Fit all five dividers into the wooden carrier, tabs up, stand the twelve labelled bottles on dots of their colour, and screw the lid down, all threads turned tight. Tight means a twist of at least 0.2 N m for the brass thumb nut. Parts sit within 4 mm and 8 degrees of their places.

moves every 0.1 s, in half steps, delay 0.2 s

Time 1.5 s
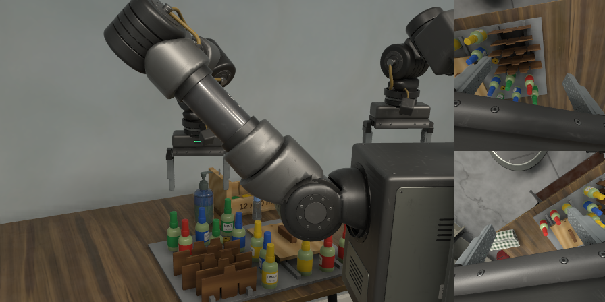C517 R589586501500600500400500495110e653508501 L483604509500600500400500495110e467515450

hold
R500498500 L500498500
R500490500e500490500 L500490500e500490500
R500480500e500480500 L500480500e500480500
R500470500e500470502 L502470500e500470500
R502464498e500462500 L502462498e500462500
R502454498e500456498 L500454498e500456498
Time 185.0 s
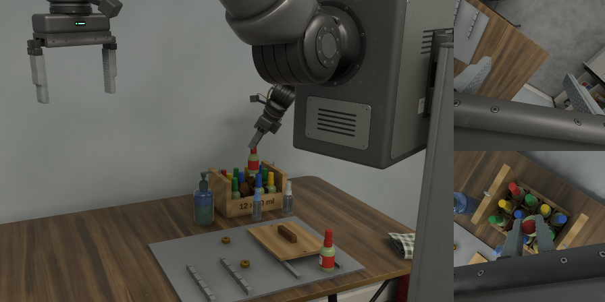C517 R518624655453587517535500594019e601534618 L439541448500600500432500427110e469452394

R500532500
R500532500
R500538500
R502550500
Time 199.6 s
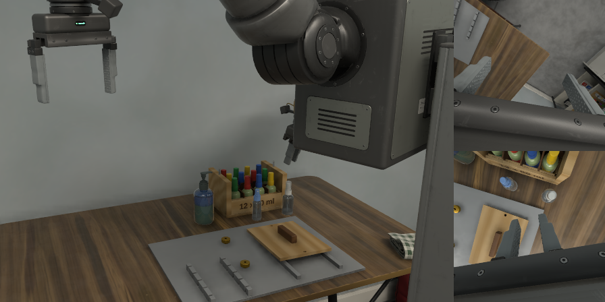C517 R549624617478596518562500579029e618532620 L439541448500600500432500427110e469452395

R531502481494518494500
R516502491
R504500496
R500500500500500500500
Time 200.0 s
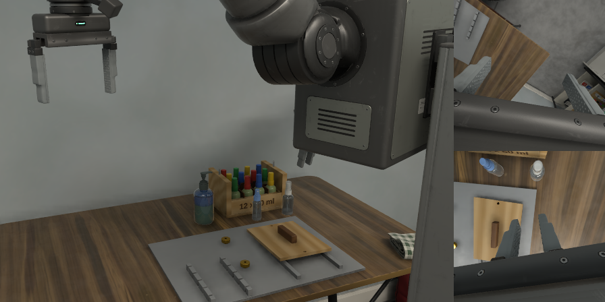C517 R558624612485598517574500567029e621532619 L439541448500600500432500427110e469452395

R498500500
hold
B500500506
B500500518
B500500533
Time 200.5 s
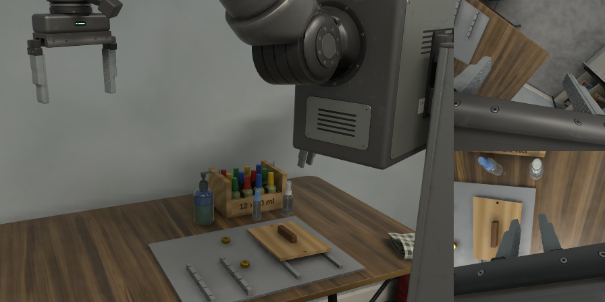C517 R558624612486598517574500567029e620532619 L439541448500600500432500427110e469452394

L498500496 B500500547
R496498496 L498502494 B500500558
L500500494 B500500567
R498498498 L502500496 B500500572
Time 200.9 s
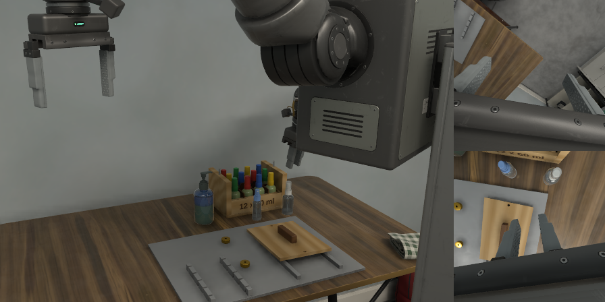C517 R546625609484598515568500573029e607532622 L441540436500600500438500421110e475452385

B500500575
R500500500 L502500500 B500500575
B500500570
B500500562
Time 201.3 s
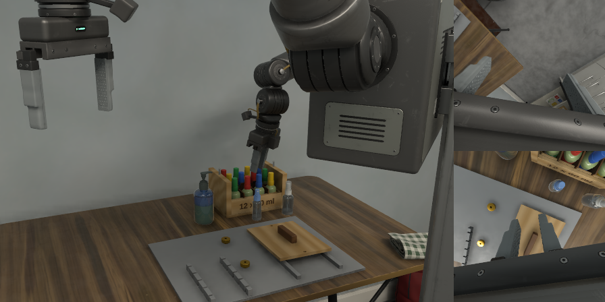C517 R516624598481598512552500586029e574532624 L451541407500600500456500410110e495452364

B500500553
R502500502 B500500540
L500498504 B500500526
R504500504 B500500512
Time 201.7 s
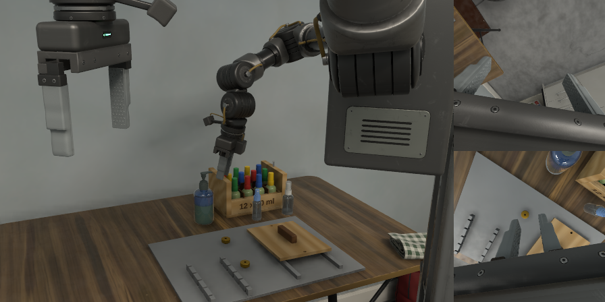C517 R492624583480598508535499594029e544532619 L464541383500600500474500404110e516452349

L498498506
hold
hold
R500500500
